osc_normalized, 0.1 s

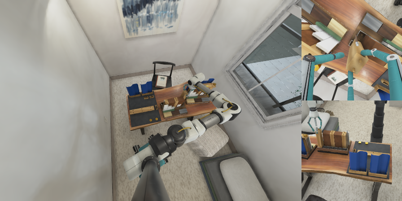R 343 -707 1011, 10 -2 -99, 31 95 1, 56, tips 0 -30 198, 33 15 199, -33 15 199. Base. Camera 28 -47 2010, 39 -22 -89, -50 -86 -1

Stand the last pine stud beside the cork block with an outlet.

[-0.053, 0.014, 0.000, 0.000, 0.000, 0.000, 0.53, 0.000, 0.000, 0.000, 0.000, 0.000, 0.000, 0.000, 0.000, 0.000, 0.000, 0.000, 0.000]
